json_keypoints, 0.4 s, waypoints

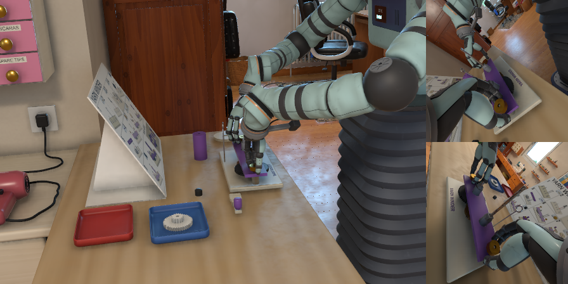R 436 -119 58, -2 -1 -100, 81 59 -2, 31, tips 13 18 104, 20 61 105, 5 62 105. L 441 100 59, 0 2 -100, -10 100 2, 31, tips 12 -18 104, 20 -61 106, 5 -61 105. Base. Camera 646 1211 529, -9 -94 -34, -99 11 -6
{"right": {"points": [438.4, -117.8, 178.1, 415.3, -134.5, 58.7, 456.8, -104.4, 57.5], "thumb": [12.6, 17.6, 104.2], "index": [19.8, 61.3, 105.4], "middle": [5.1, 61.7, 105.0]}, "left": {"points": [440.8, 97.8, 179.2, 438.7, 125.5, 59.7, 443.6, 74.8, 58.7], "thumb": [12.1, -17.5, 104.4], "index": [20.4, -61.0, 105.7], "middle": [5.1, -61.1, 105.1]}, "base": [0.0, 0.0, 0.000]}

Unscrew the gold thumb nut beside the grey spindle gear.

{"right": {"points": [436.6, -116.4, 180.1, 411.1, -111.3, 60.1, 461.5, -123.6, 60.1], "thumb": [12.3, 17.0, 104.2], "index": [19.5, 61.7, 105.4], "middle": [5.0, 61.9, 104.8]}, "left": {"points": [441.0, 97.0, 181.2, 458.8, 116.9, 61.4, 423.0, 79.5, 61.0], "thumb": [12.2, -17.6, 104.4], "index": [20.4, -60.8, 105.7], "middle": [5.1, -61.7, 105.2]}, "base": [-0.1, -0.1, 0.000]}
